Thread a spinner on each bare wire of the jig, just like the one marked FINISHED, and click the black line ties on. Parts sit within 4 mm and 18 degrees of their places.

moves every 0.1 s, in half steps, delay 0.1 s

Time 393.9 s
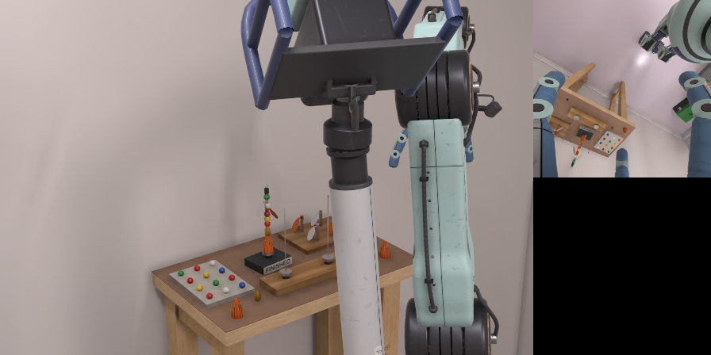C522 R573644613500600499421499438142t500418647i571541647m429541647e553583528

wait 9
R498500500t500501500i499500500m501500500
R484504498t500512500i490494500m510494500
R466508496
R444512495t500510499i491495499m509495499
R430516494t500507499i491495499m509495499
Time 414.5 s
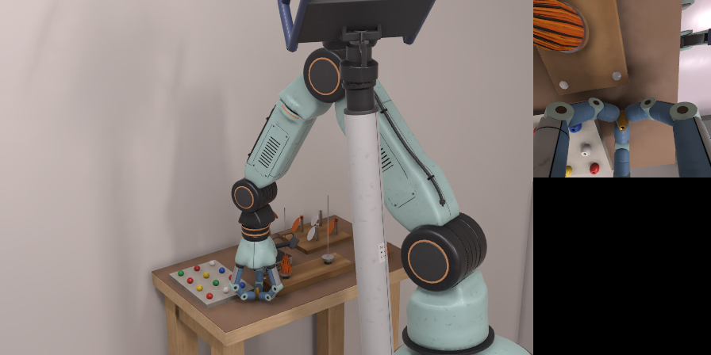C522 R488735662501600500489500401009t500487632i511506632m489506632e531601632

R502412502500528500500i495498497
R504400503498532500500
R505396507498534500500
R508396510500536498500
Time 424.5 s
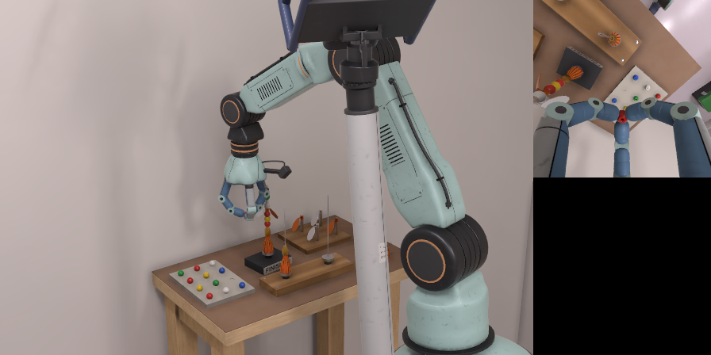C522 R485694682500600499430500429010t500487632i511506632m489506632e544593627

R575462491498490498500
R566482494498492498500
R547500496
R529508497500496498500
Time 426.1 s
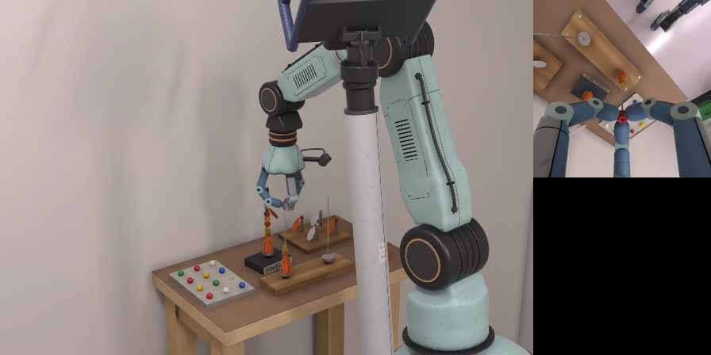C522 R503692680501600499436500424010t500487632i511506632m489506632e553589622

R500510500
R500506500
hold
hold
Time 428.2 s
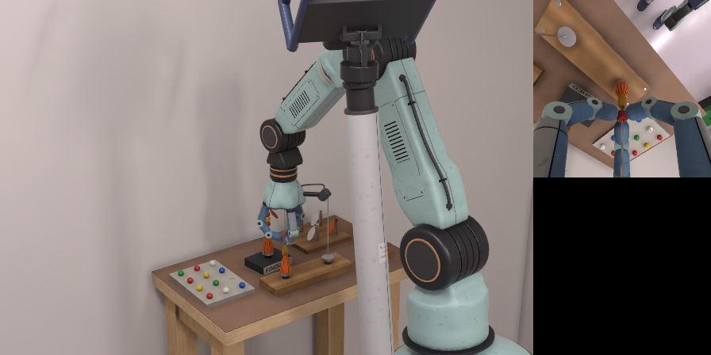C522 R503712680501600499436500424014t500485632i513507632m487507632e546593629

Ri503502500m497502500
hold
Ri501501500m499501500
R500490500
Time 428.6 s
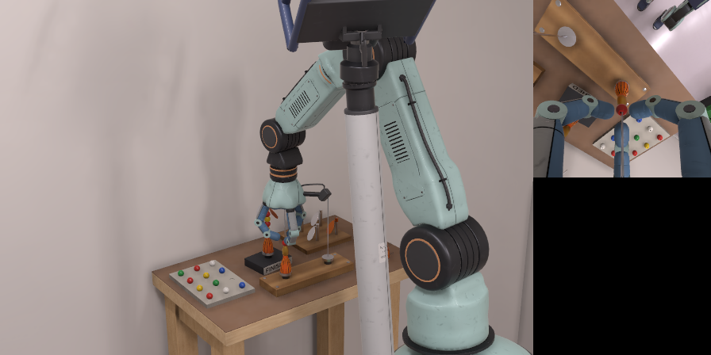C522 R503712680501600499436500424021t500481632i516509632m484509632e546593629

R500474500
R500452500
R502432500
R494420499500496500500
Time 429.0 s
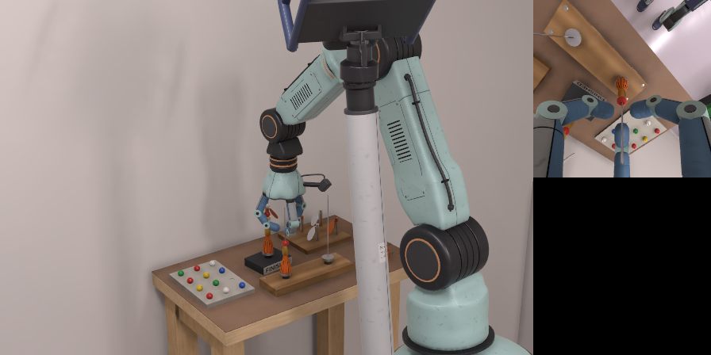C522 R503702680501600499436500424022t500481632i517509633m484509632e550591625

R478422496500490500500
R455450492500484500500
R429494487500476500500
R415530487498472500500
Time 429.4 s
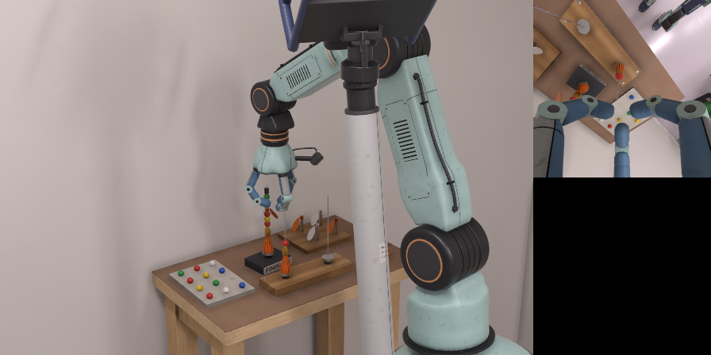C522 R494692678501600500445500416022t500481632i517509633m484509632e549590623

R413546486498472500500
R419554485500472500500
R421560486500472502500
R425562486500472502500
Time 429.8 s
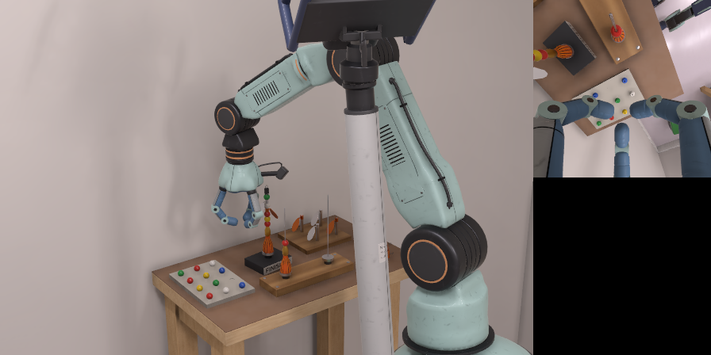C522 R476703675502600499464500407022t500481632i517509633m484509632e536597629

R427566487500472502500
R431570488502472502500
R437574491502472502500
R447574490500472502500
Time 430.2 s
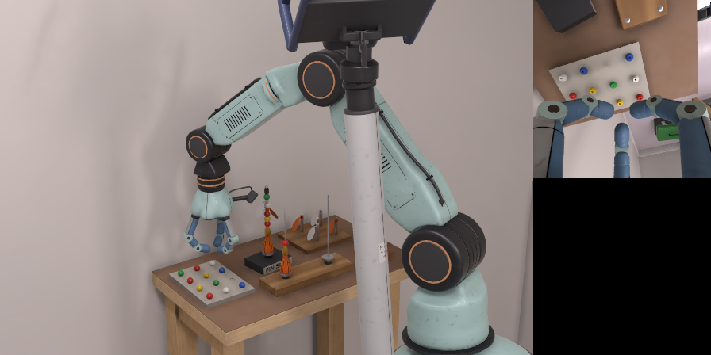C522 R461718672502600499484500401022t500481632i517509633m484509632e522607634

R461570493500476500500
R476556496502482502500
R490540498500488502500
R496524499500494502500
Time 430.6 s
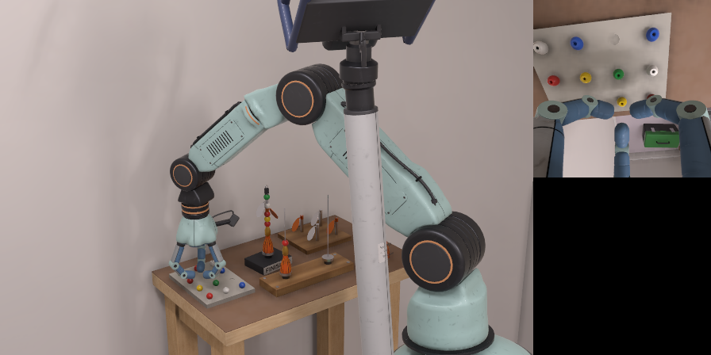C522 R456731671501600499499499400022t500481632i517509633m484509632e515615636

hold
hold
R502500500500500500500
hold
R500508500
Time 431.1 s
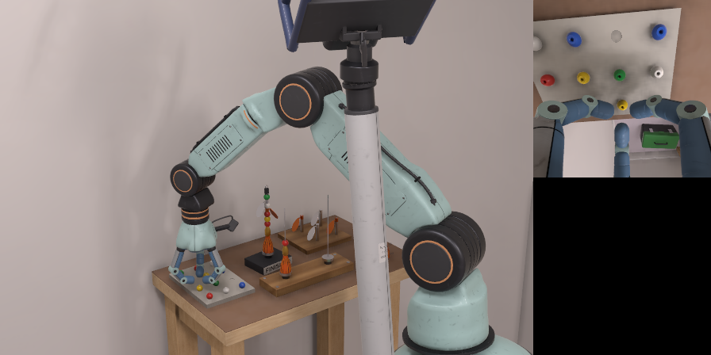C522 R455732671501600499500499400022t500481632i517509633m484509632e515616636

R500522498
R500530498
R500526500
R500516500
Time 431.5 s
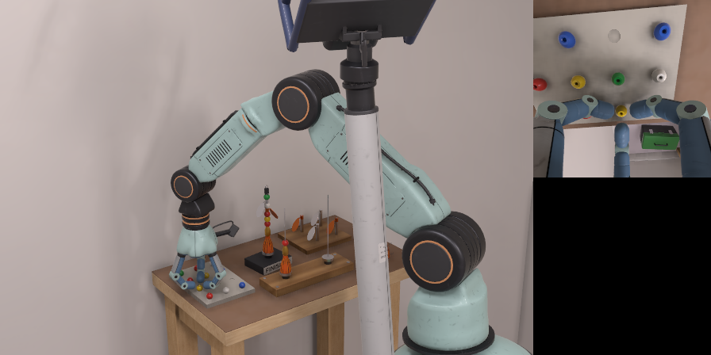C522 R455736671501600499500499400022t500481632i517509633m484509632e513618637

hold
hold
Rt500505500i496498500m504498500
hold
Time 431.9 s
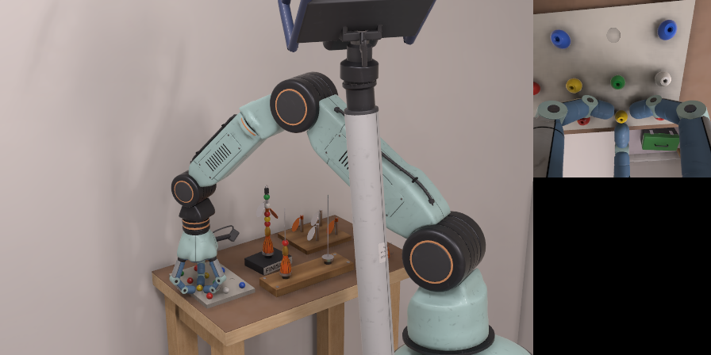C522 R456738671501600499500499400020t500482632i516509632m484509632e513619638

Ri496498500m504498500
Rt500504500i496498500m504498500
Ri496498500m504498500
Rt500499500i496498500m500501500
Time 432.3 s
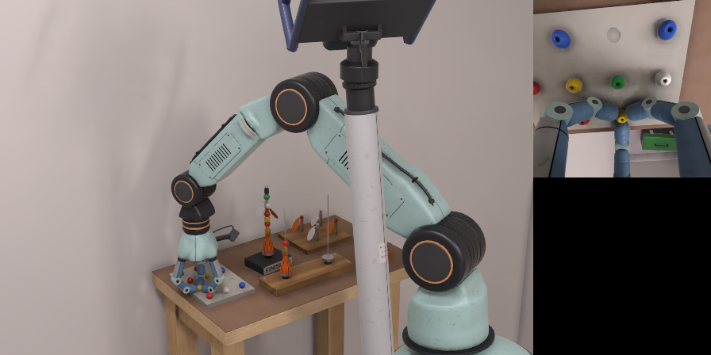C522 R456738671501600499500499400011t500487633i512506633m488507633e513618638

R500502500t500500499i498499498m502499498
Rt500503497i496498496m505497496
R500498500t500502499i498499498m504498498
R504482501m503498498
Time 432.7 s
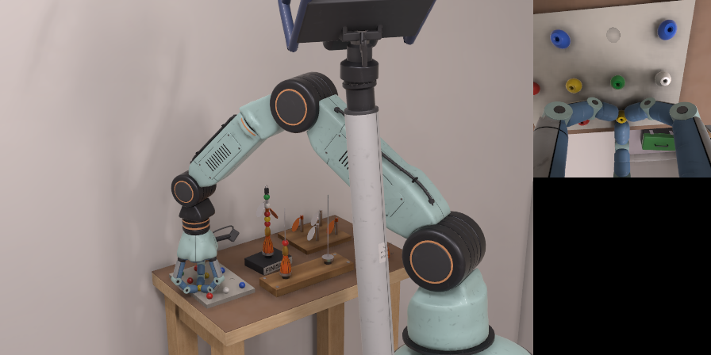C522 R456738671501600499500499400010t500486632i511506632m489506632e513618638

R512462502500504500500m502499499
R530446505500510500500
R547436509500514500500t500502499
R559430511500516500500
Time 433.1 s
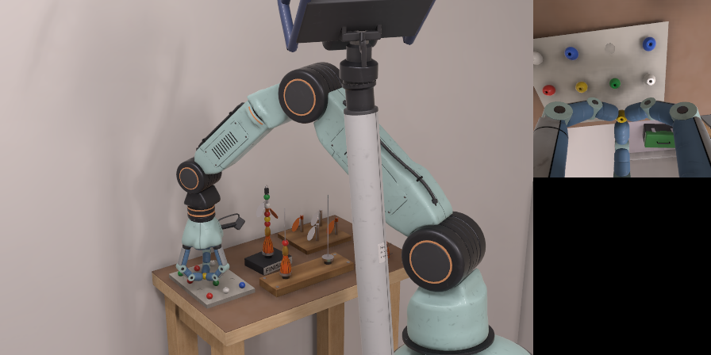C522 R461727672501600499494499400010t500486632i511506632m489506632e520611636

R569424512500518498500
R573424513500520498500m503498498
R573428513500520498500i497498498
R573428513498520500500t500503498
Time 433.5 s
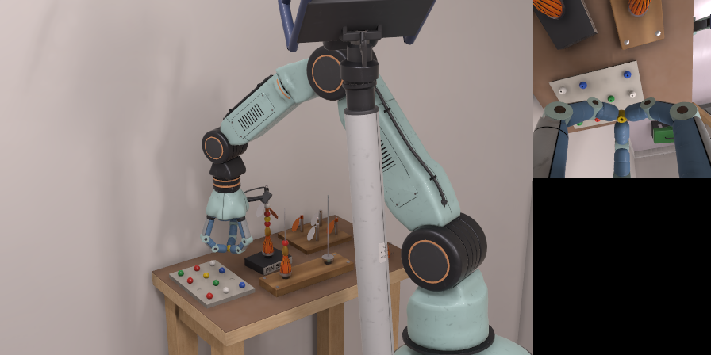C522 R476711675501600500479500402010t500486632i511506632m489506632e534599631

R575430514498518500500
R576430516500518498500
R575434514500518498500
R567442512500516498500
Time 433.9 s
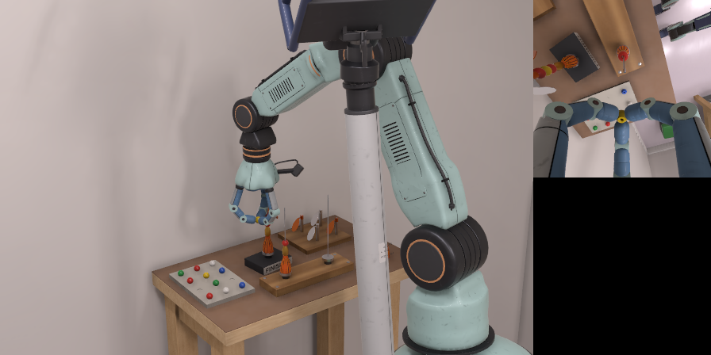C522 R493696678500600500466500406010t500487632i511506632m489506632e547591624

R557454510498514498500
R543470508498510498500
R530484505500506498500t500502499i498498498
R516494503500504498500t500501499
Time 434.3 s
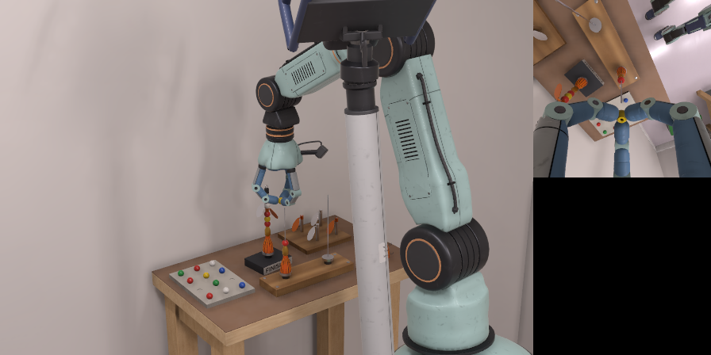C522 R503689680501600499458500409010t500487632i511506632m489506632e554588620

Rm502498498
Ri498499499
hold
hold
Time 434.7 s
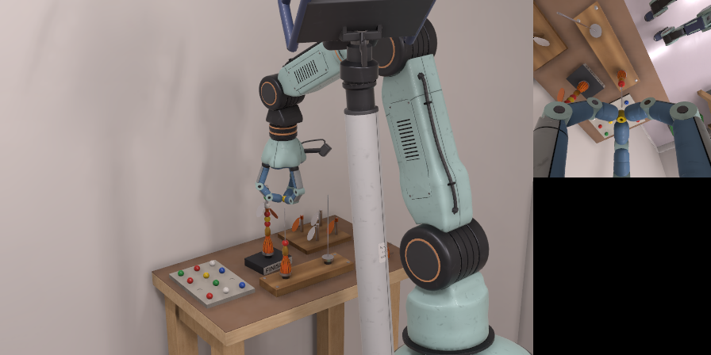C522 R503688680501600499458500409010t500486632i511506632m489506632e554588620

R498506500
R498510500
R500512500
R500510500
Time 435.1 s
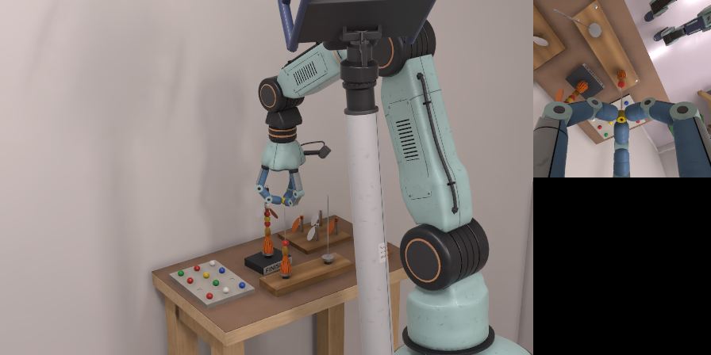C522 R503690680502600499458500409010t500486632i511506632m489506632e553588621

R500510500
R500512500
R500512500
R500512500
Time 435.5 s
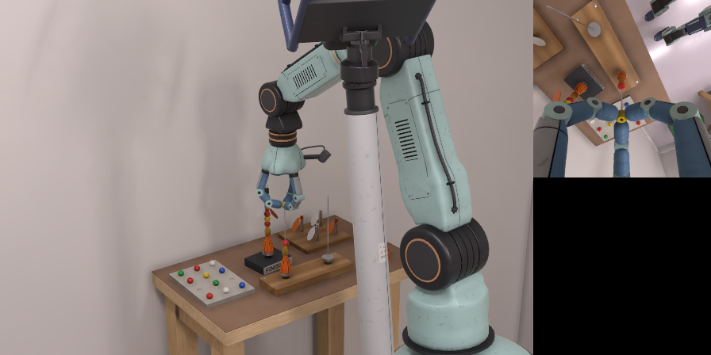C522 R503692680501600499458500409010t500486632i511506632m489506632e553589622

R500508500
R500504500
hold
hold
R500516500
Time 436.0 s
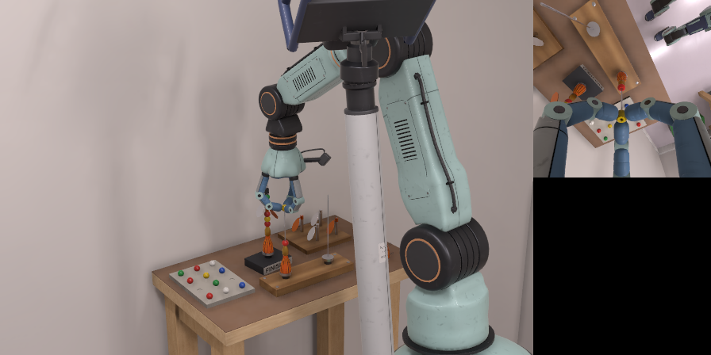C522 R503694680501600499458500409010t500486632i511506632m489506632e552589622

R500532500
R500548500
R500556500
R500556500
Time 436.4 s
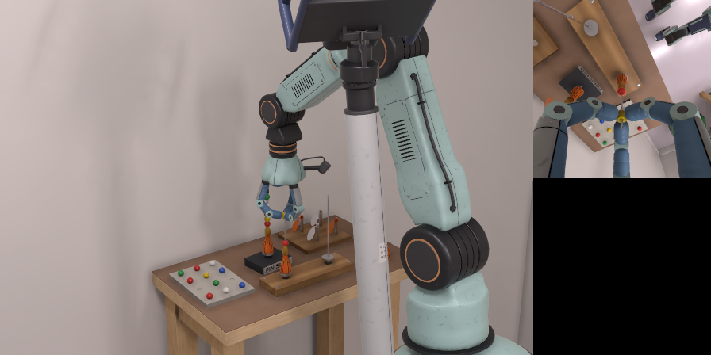C522 R503701680501600499458500409010t500486632i511506632m489506632e549591625

R500546500
R500532500
R500520500
hold
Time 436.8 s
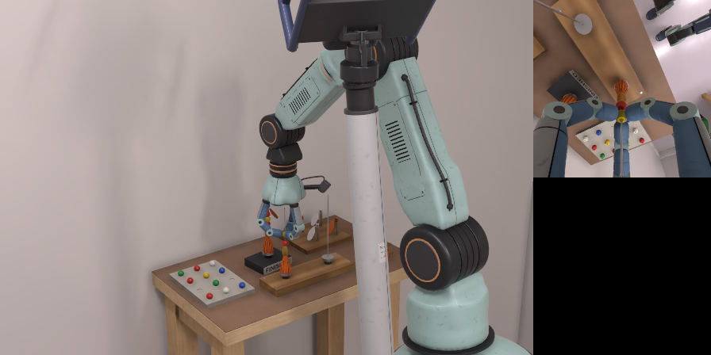C522 R503710680501600499458500409010t500486632i511506632m489506632e547593629

R500504500t500502499i499498498m502499499
hold
hold
Ri499499499
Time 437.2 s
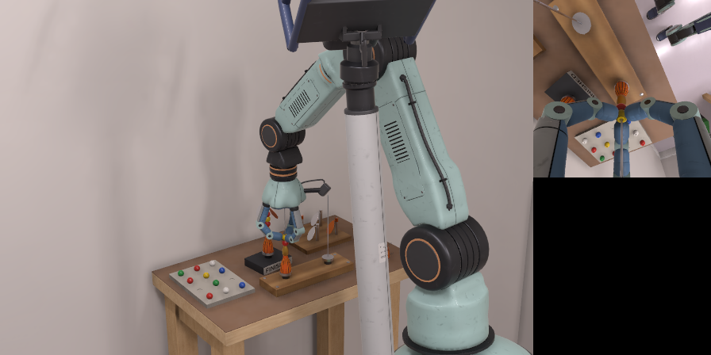C522 R503711680501600499458500409010t500486632i512505632m489506632e546593629

Rt500501500i499500500m501500500
Rt500499500i501501500m499500500
Rt500496500i503502500m497501500
Rt500495500i504502500m495502500
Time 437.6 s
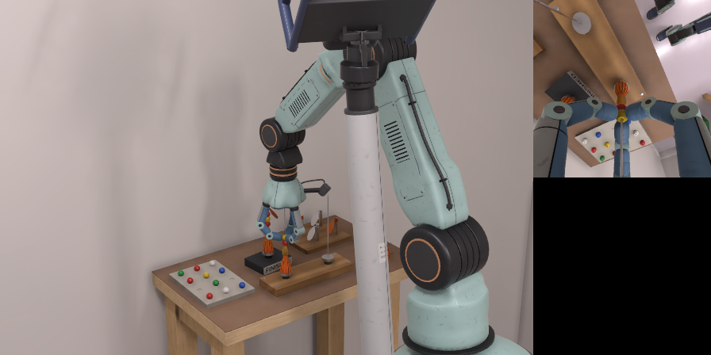C522 R503711680501600499458500409013t500485632i513506632m488506632e546593629

Ri504502500
Ri503502500m497502500
hold
R500496500i501501500m499501500
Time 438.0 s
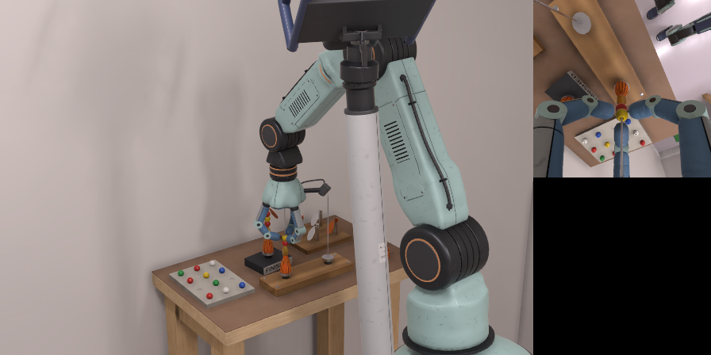C522 R503711680501600499458500409022t500481632i517509632m484509632e546593629

R500480500i500501501
R500462500i500501501
R500442500m500501500
R498424500
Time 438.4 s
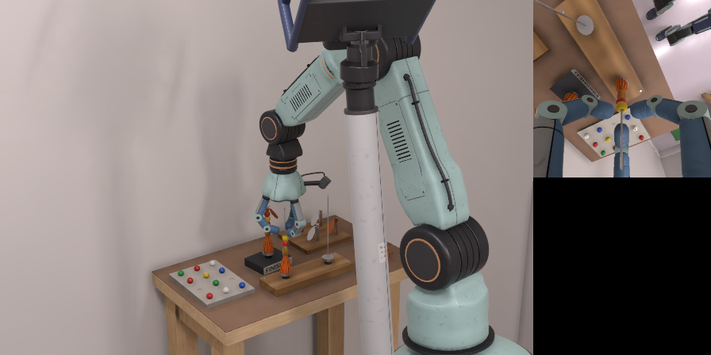C522 R503703680501600499458500409023t500481632i517510633m483509632e549591625

R492414497
R481418493
R455460482
R430510471
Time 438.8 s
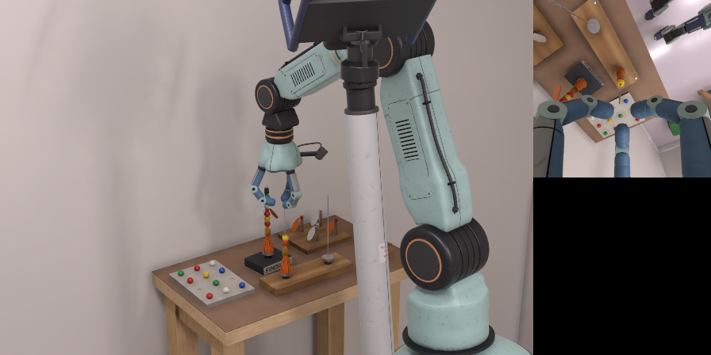C522 R498688678501600500458500409023t500481632i517510633m483510632e552589621

R421544467
R424560470
R432566473500500502500
R436568474
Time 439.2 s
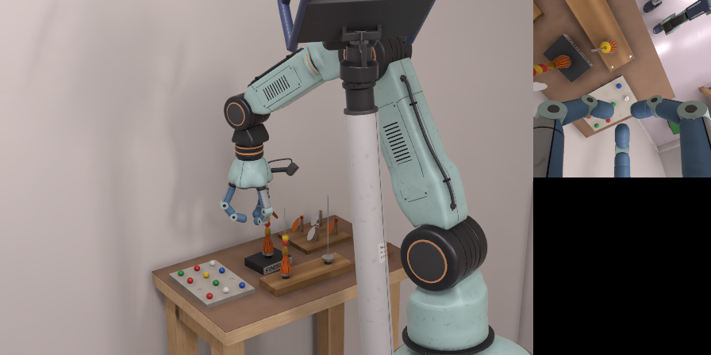C522 R482700671502600499458500409023t500481632i517510633m483510632e541594625

R440572475
R441576475
R445576476
R447576478
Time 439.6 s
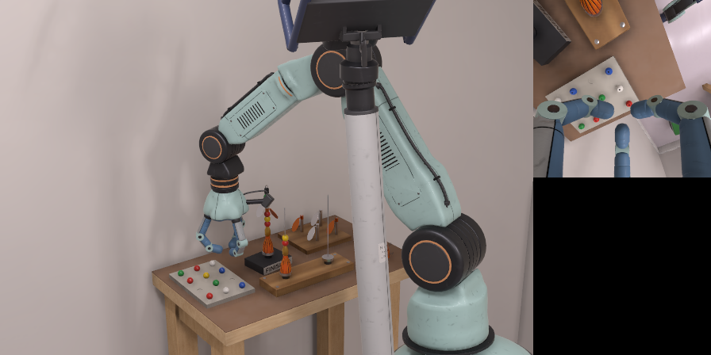C522 R470716666502600499458500409023t500481632i517510633m483510632e528601629

R455572482
R466562486
R479546490
R491532496
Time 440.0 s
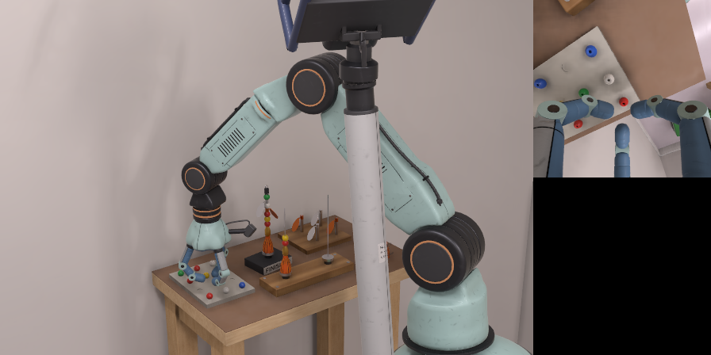C522 R462730662502600499458500409023t500481632i517510633m483510632e519609632

R496516499
R500506500
hold
hold
R500514500
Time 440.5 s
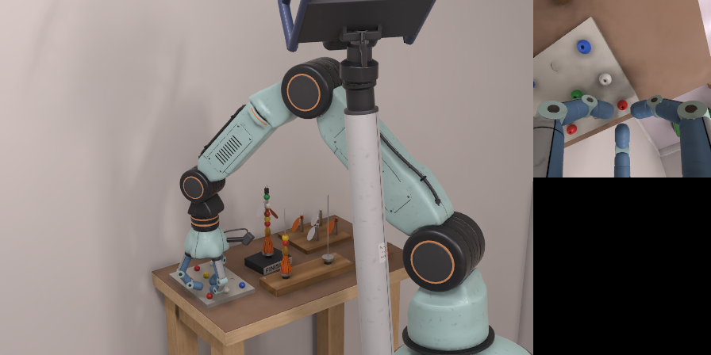C522 R462732662501600499458500409023t500481632i517510633m483510632e518610632

R500528498
R500530498
R500522500
R500512500
